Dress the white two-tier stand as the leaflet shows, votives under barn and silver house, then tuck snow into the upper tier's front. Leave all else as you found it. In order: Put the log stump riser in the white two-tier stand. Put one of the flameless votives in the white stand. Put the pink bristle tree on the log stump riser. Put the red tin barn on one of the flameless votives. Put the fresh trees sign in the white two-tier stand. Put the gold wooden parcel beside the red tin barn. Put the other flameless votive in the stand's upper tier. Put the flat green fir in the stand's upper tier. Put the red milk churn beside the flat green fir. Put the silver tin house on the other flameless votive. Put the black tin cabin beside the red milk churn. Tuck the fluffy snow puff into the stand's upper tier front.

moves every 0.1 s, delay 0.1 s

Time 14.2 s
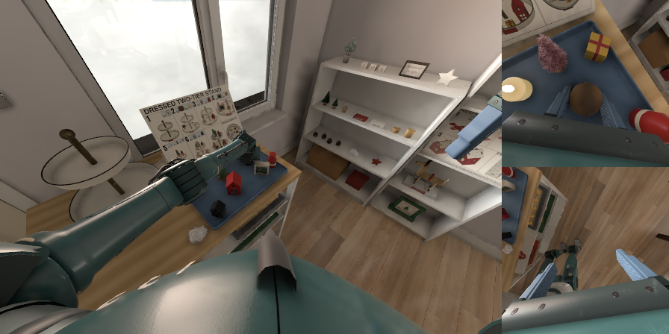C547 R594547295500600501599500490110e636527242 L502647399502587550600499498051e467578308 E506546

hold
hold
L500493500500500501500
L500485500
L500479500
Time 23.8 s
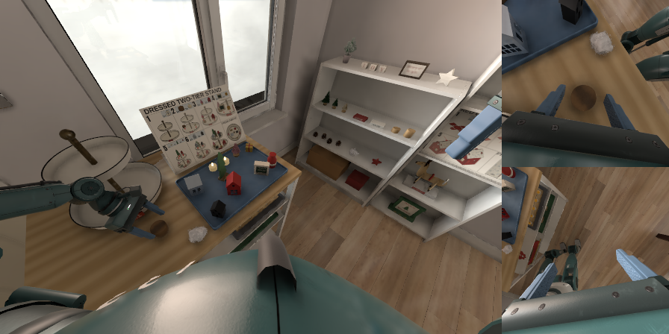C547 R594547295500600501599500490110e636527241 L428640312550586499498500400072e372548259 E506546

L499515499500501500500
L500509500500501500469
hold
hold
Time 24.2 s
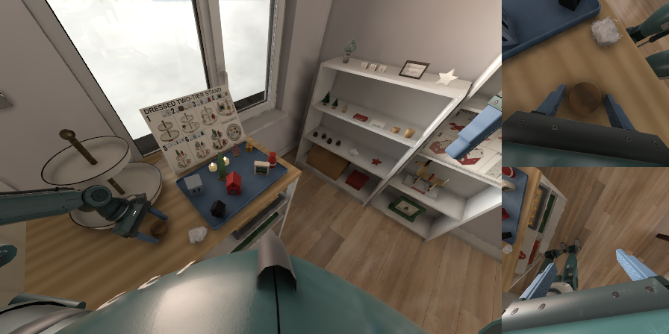C547 R594547295500600501599500490110e636527242 L427648312551586498497500400068e374550263 E506546

hold
hold
hold
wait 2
L500493500
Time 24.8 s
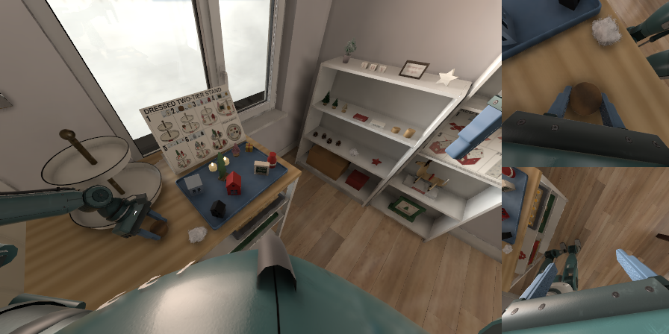C547 R594547295500600501599500490110e636527241 L427648312551586498497500400050e374550263 E506546

L500485500
L499478500500499500500
L497477500500498500500
L486480498500493500500
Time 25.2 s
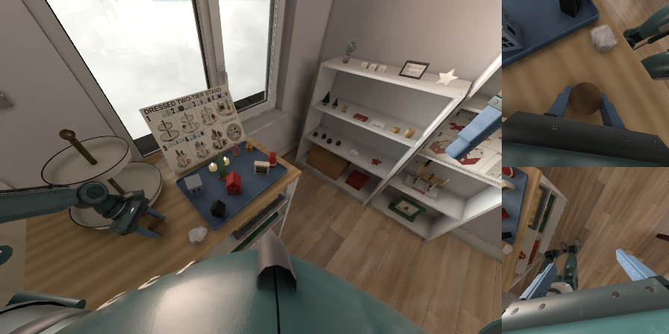C547 R594547295500600501599500490110e636527241 L427642312550586499497500400050e373549260 E506546

L473484495500486500500
L459484493500477500500
Re500500500 L452482493500471500500e498496445
L456481493500472500500
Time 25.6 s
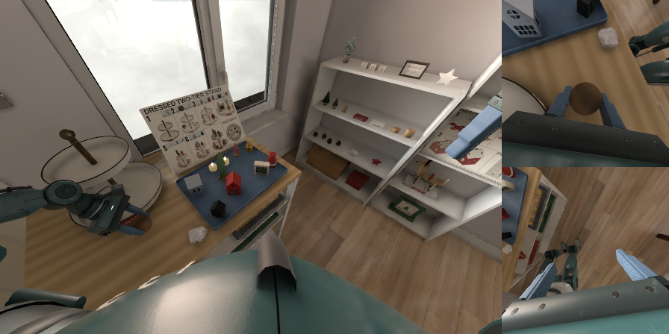C547 R594547295500600501599500490110e636527241 L416634311549587509518500402050e370546245 E506546

L466481494500477500500
L476486496500484500500
L486491498500490500500
L494496500
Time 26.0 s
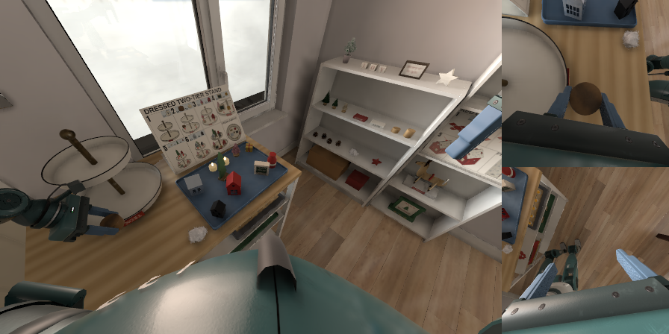C547 R594547295500600501599500490110e636527242 L401627308543586525550500414050e371544227 E506546

L498498500
L500500500500500500500
L500500500
B499501500
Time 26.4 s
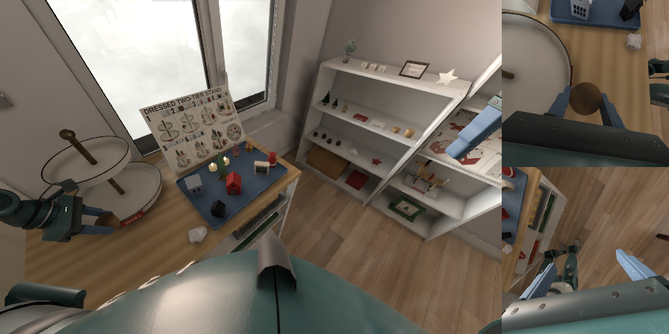C547 R594547295500600501599500490110e636527241 L399626308542586527554500416050e372544226 E506546

B494505499
B486513498
B478521497
B473526496
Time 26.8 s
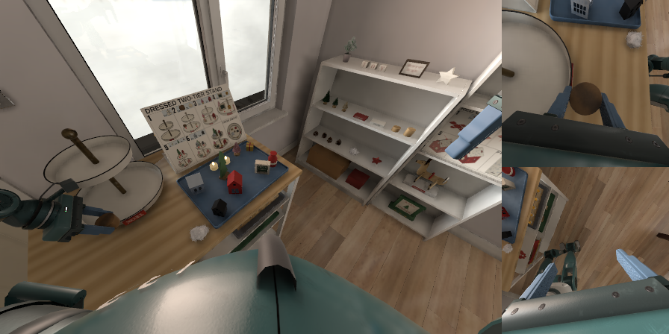C547 R594548295500600500599500490110e635527241 L399625308542587527554500416050e371544225 E506546

B474525496
B480519497
B490509499
hold
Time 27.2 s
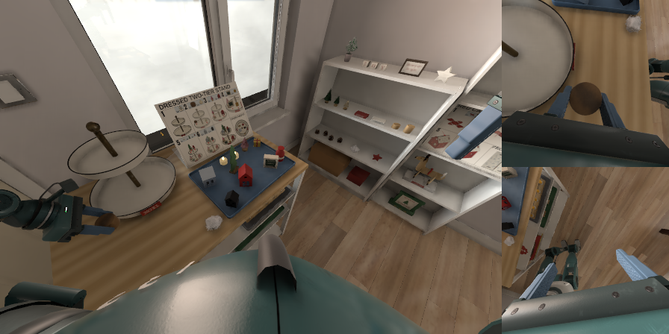C546 R594547295500600501599500490110e637527242 L400626308542586527554500416050e372544226 E506546

hold
hold
hold
hold
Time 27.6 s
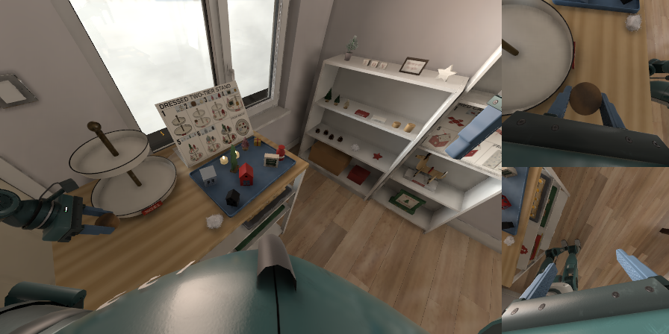C547 R594547295500600501599500490110e636527241 L399626308542587527554500416050e371544226 E506546

hold
L495499505
L488498511
L477498522
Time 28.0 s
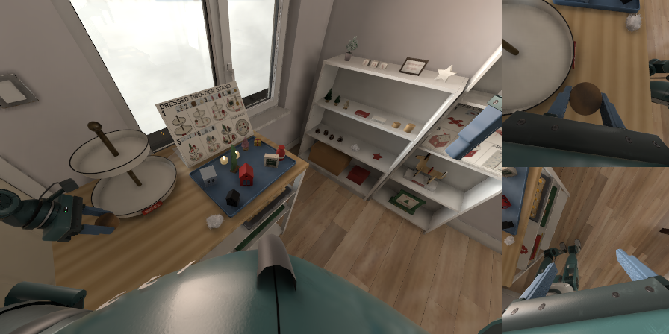C547 R594547295500600501599500490110e636527242 L399625309542587527554500416050e371544226 E506546

L467498531
L458500537500498500500
L453502539499496501500
L451506537500494501500
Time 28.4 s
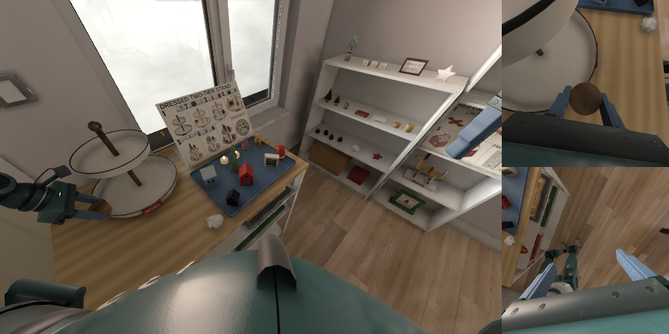C547 R594547295500600501599500490110e636527241 L386625321543586527554500416050e370546238 E506546

L452511533500493501500
L457513525500492501500
L465512518500492501500
L476510510500494501500
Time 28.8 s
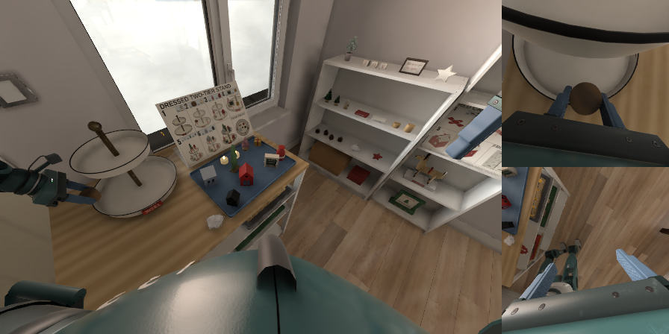C547 R594547295500600501599500490110e636527241 L366628335540586531562499421050e372547257 E506546

L485507505500496501500
L493504502
hold
hold
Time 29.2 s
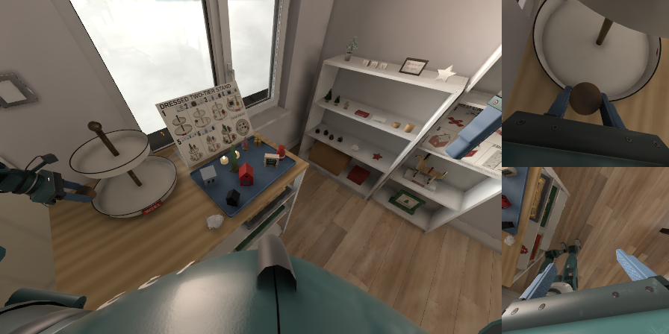C547 R594547295500600501599500490110e636527241 L359631338537587533567500426050e374549263 E506546

hold
L505500503
L510501507500499500500
L514502511
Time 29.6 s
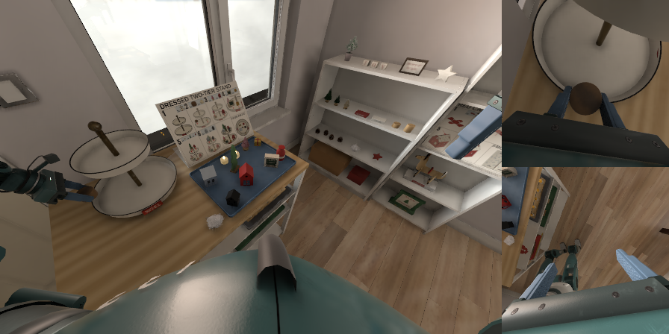C547 R594547295500600501599500490110e636527242 L360631339537587534567500426050e374549263 E506546

L515503512
L513508510
L510513507
L505516503
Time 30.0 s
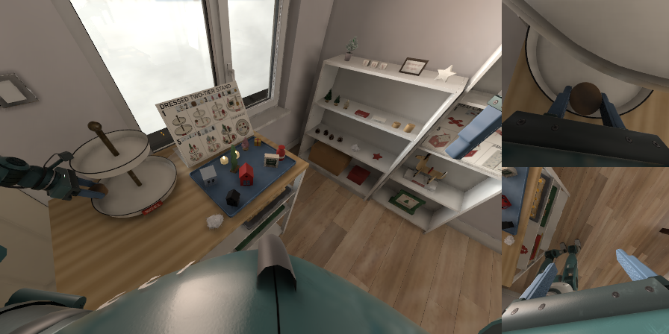C547 R594547295500600501599500490110e636527242 L366634344537587534567500426050e374549266 E506546

L502516501
L500515500
L501513500e502511504
L500509500
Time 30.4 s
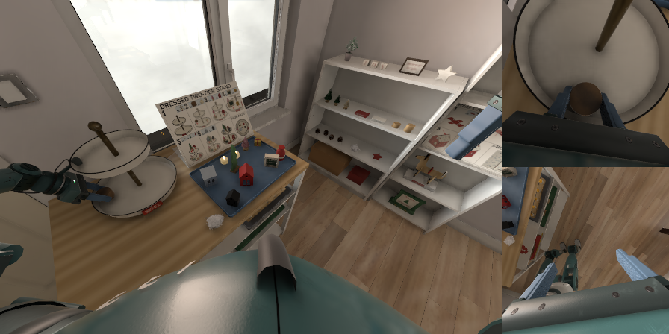C547 R594547295500600501599500490110e636527242 L367640344537587534567500426050e376552269 E506546

L499505499500500500515
L500502500
hold
hold
hold
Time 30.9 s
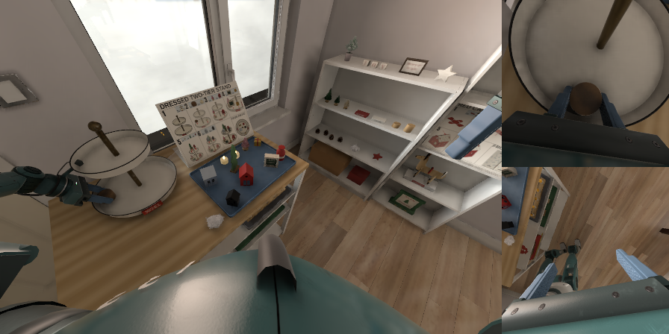C547 R594547295500600501599500490110e636527242 L367642344537586534568500426050e377555270 E506546

hold
hold
hold
hold
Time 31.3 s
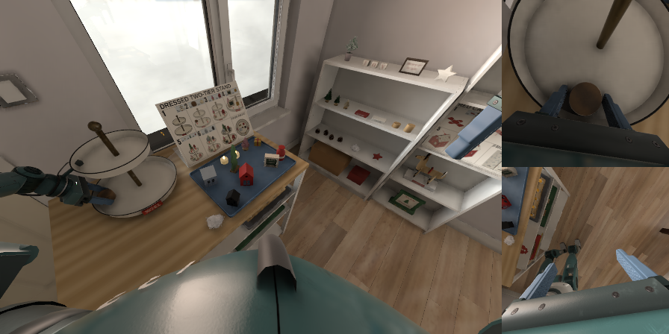C547 R594547295500600501599500490110e636527242 L367643344537587534567500426065e377555270 E506546

hold
L497493498
L494485496
L490476492
L489469489500500500492
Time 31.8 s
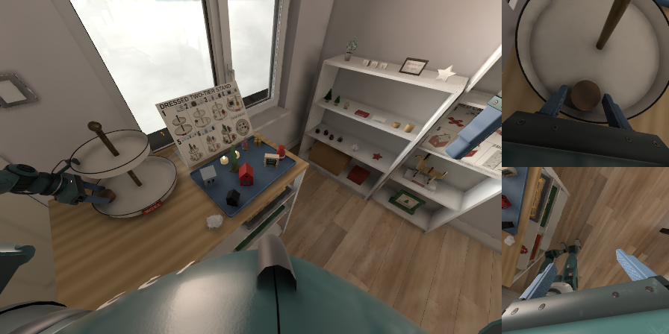C547 R594547295500600501599500490110e636527241 L365639343537587534567500426065e376553268 E506546

L490460487500497500500
L493452486501493499500
L496445485502490498500
L499441486502488498500
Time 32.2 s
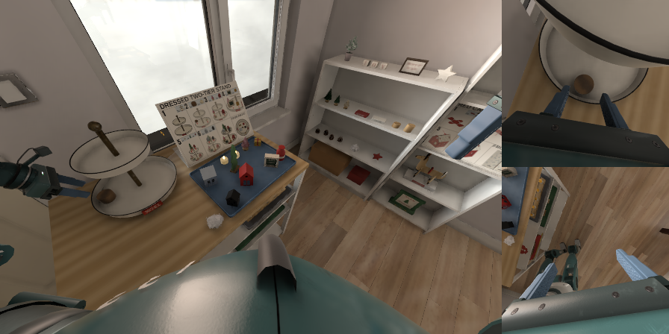C547 R594547295500600501599500490110e636527241 L361620337535586537572500431057e372547255 E506546

L504439493502487498500
L510439501502487498500
L516440510502488498500
L520443516501489498500
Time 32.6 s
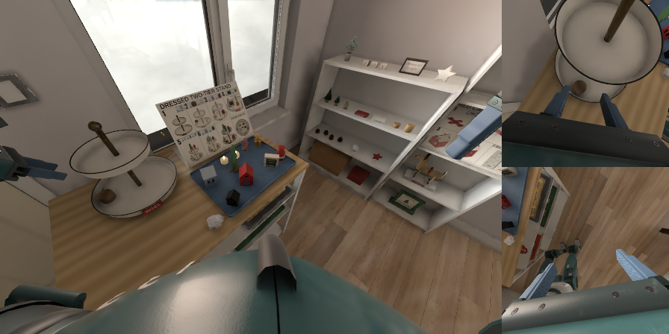C547 R594547295500600501599500490110e636527242 L364594335529584546584501446057e370543239 E506546

L522447521501491499500
L522451523501492499500
L520460521500493499500
L516470518500495500500
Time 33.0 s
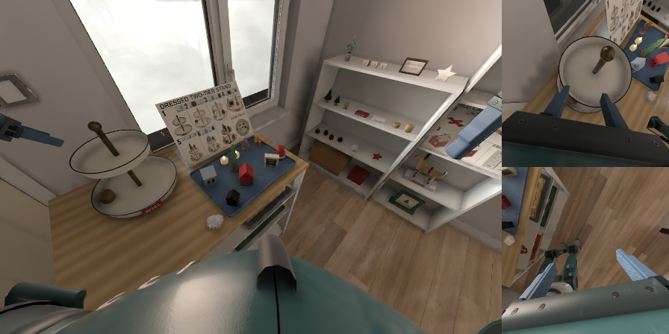C547 R594547295500600501599500490110e636527242 L373572343523583550591500458057e370542241 E506546

L511480513501497500500
L507487508501498499500
hold
L501499501
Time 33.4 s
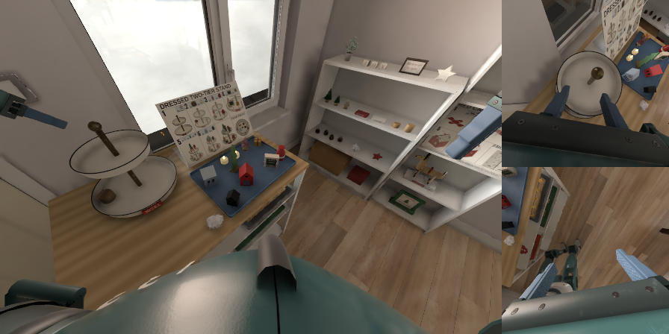C547 R594547295500600501599500490110e636527242 L377564348521583552593500462057e370542248 E506546

hold
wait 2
L500500500 B501499500
B504496500
B511490500
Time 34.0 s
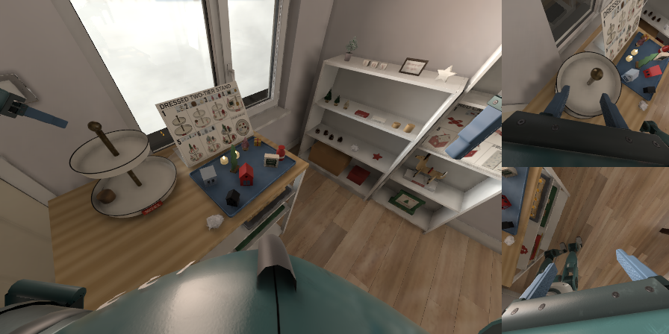C547 R594547295500600501599500490110e636527242 L377564348521583552593500462057e371542248 E506546

B520483500
B527477500
B533472500
B537468500
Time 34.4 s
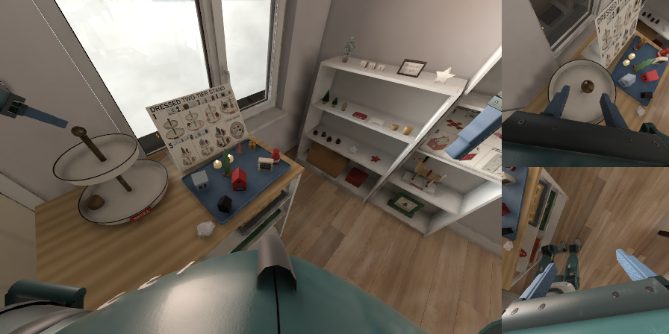C547 R594547295500600501599500490110e634527240 L377564348521583552593500462057e369542247 E506546

B539466500
B539466500
B537468500
B533471500
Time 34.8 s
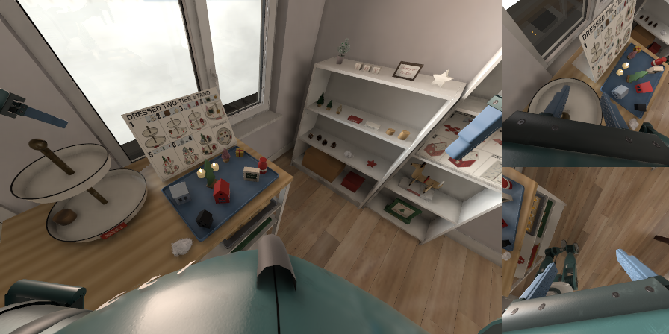C547 R594547295500600501599500490110e634527239 L377564348521583551593500462057e368542246 E506546

B529475501
B523481501
B515487500
B506494499
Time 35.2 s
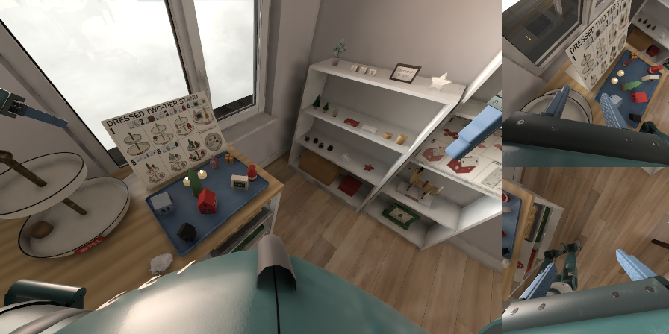C547 R594548295500600500599500490110e635527240 L377564348521583551593500462057e369542247 E506546

L498500498500500500500
hold
hold
L501500501
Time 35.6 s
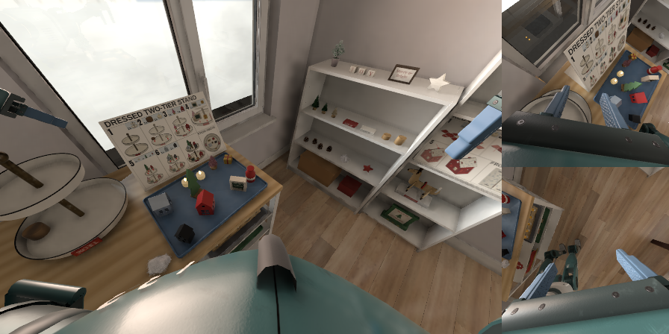C547 R594547295500600501599500490110e636527242 L377564348521583551593500462057e371542249 E506546

hold
hold
hold
hold
L506505503500498500500
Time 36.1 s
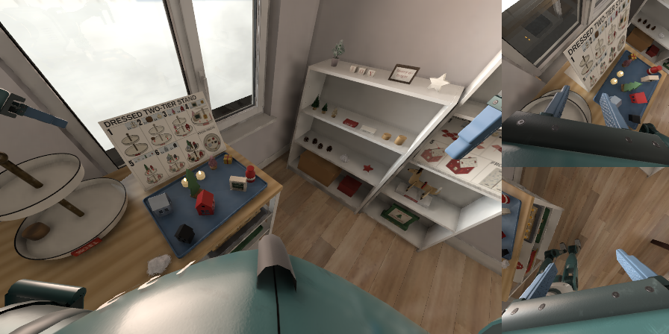C547 R594547295500600501599500490110e636527241 L377564348521583551593500462057e371542248 E506546

L513511506500495500500
L524521512500491500500
L533529517500487500500
L542535521499484500500
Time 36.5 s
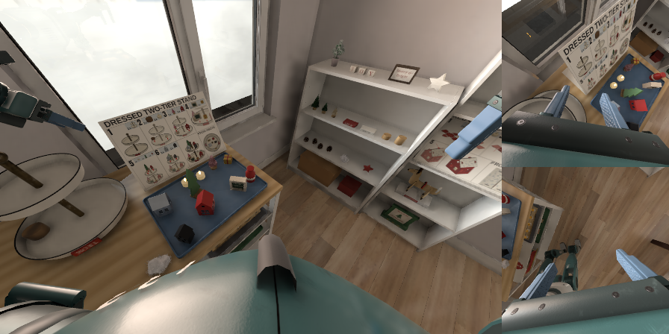C547 R594547295500600501599500490110e636527242 L384570352515583553596500472057e371542249 E506546

L545538522499482500500
L547539521500480499500
L547539520501478499500
L548539519501476499500
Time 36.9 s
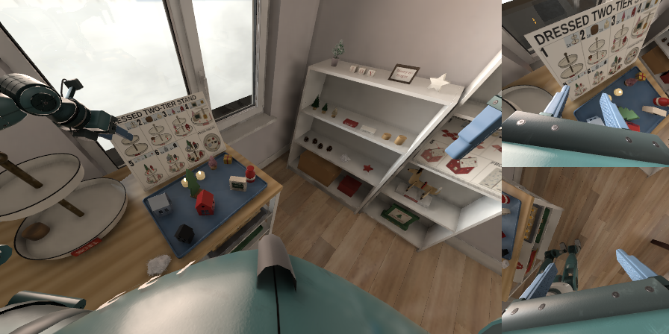C547 R594547295500600501599500490110e636527241 L404587361500584554600500500057e373545260 E506546

L548539518501474500500
L547539516501470500500e532518557
L547538514502467500500
L547537512502465501500
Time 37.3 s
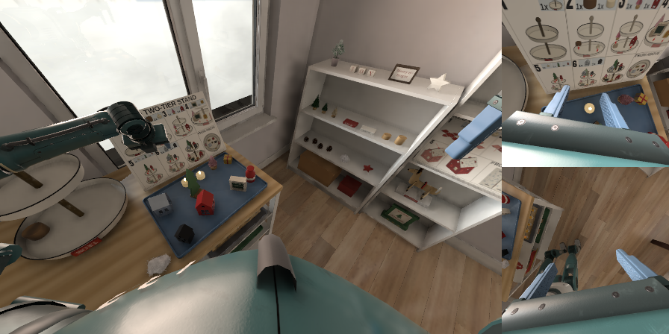C547 R594547295500600501599500490110e636527242 L424603368478583551592501540057e383552282 E506546

L548539509501464501500
L547540507501463500500
L545539505501465500500
L539534502501470500500
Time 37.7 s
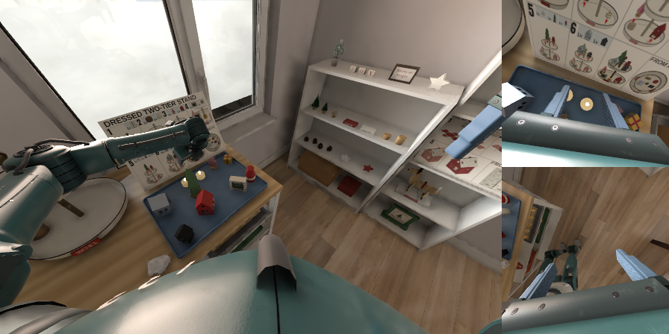C547 R594547295500600501599500490110e636527241 L444620372453582533558500581057e408564304 E506546

L531527501500476500500
L521519500500483499500
L513512500500490499500
L505506500
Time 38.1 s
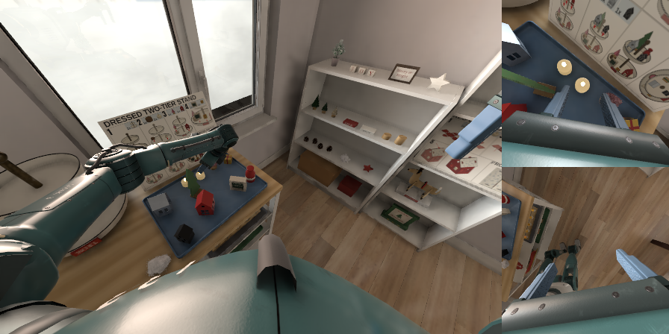C547 R594547295500600501599500490110e636527241 L456630372445582516529501596057e432573311 E506546

hold
L500500500501500500500
hold
hold
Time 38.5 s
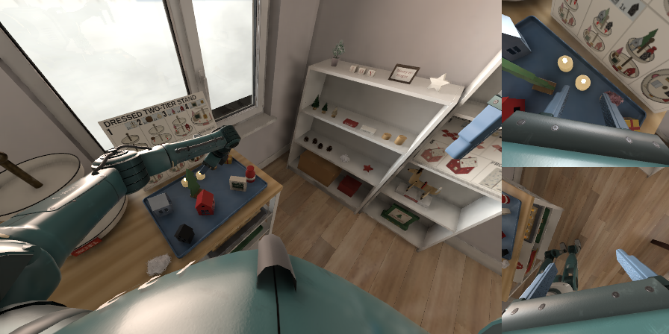C547 R594547295500600501599500490110e636527242 L457631372445582516527500596057e435573311 E506546

L495505500e497498500
L489512500
L483520501
L481526502
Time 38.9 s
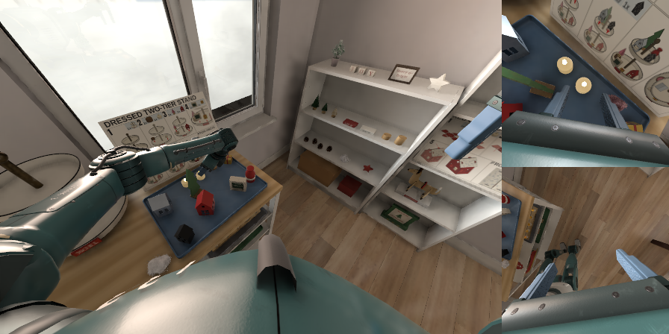C547 R594547295500600501599500490110e636527241 L454635372445582516527500596057e433574311 E506546

L482525503
L486521503
L491514502
L494508501499501500469
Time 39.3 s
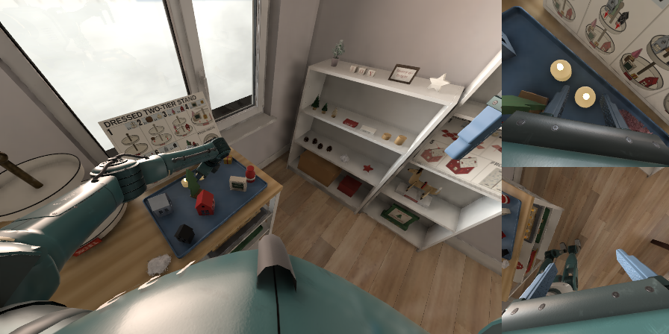C547 R594547295500600501599500490110e636527241 L447645374445582516527500596057e432577309 E506546

L497503501
hold
hold
hold
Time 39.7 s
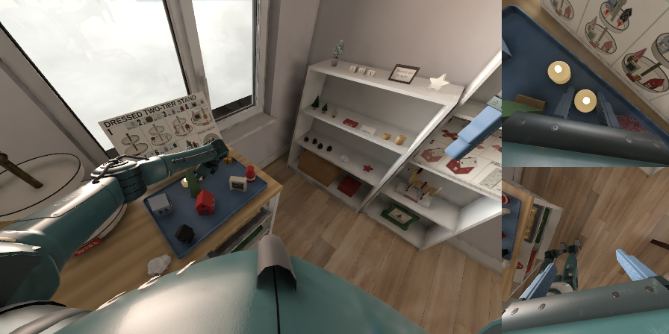C547 R594547295500600501599500490110e636527241 L446646374445582515528501596036e432578308 E506546

L500500500
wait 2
L500493500501500499500
L500484500
L499478500501499500500
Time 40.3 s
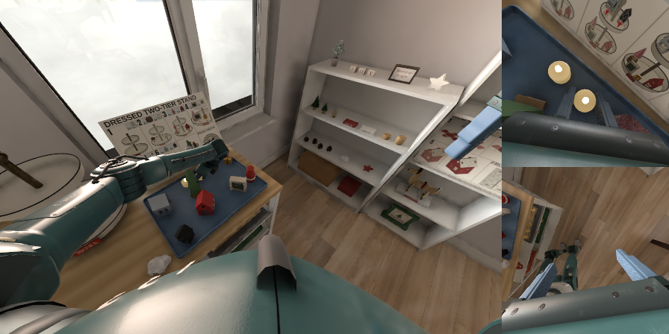C547 R594547295500600501599500490110e636527241 L446645374445582516528500596035e431578308 E506546

L496476500500497500500
L483476498500489500500e489487503
L468477494500481500500
L453479487499476500500
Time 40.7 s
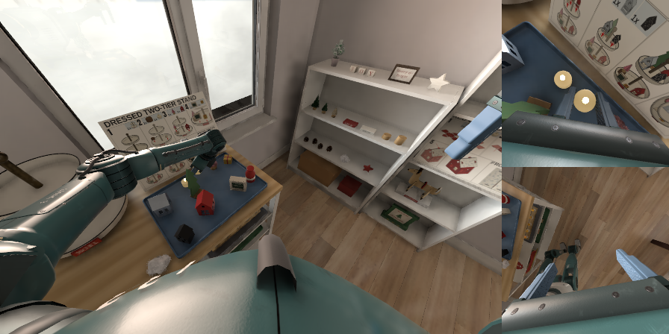C547 R594547295500600501599500490110e636527242 L443635374445582513521499598035e427573309 E506546

L445482480499476500500
L444486471500483500500
L447491463500492500500e447493472
L449496458e446492465
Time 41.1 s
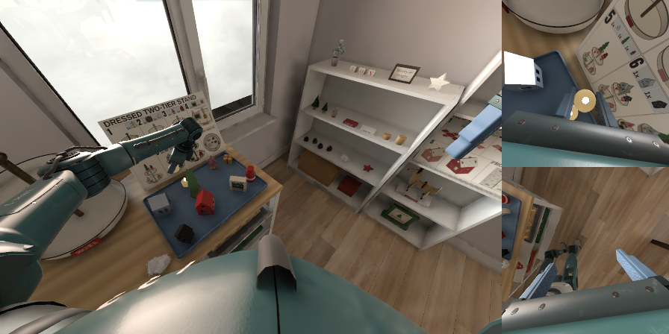C547 R594547295500600501599500490110e636527241 L421627365444583495490499600035e413570304 E506546

L450500456499499501500e451491462
L453505456499497501500
L456507458500495500500
L463508464500495499500
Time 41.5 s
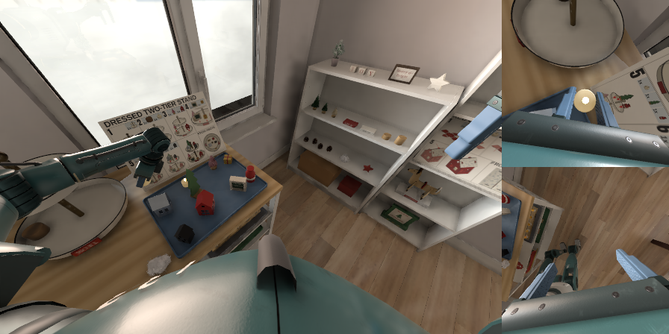C547 R594547295500600501599500490110e636527242 L399627347443582493486499599035e391567289 E506546

L470507471499495500500
L480505480499496500500
L489503488500498500500
L495502494
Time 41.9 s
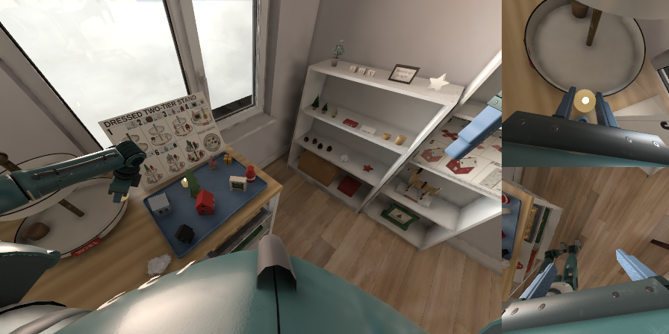C547 R594547295500600501599500490110e636527242 L386630334444582489480500598035e382564277 E506546

hold
hold
hold
L492501499
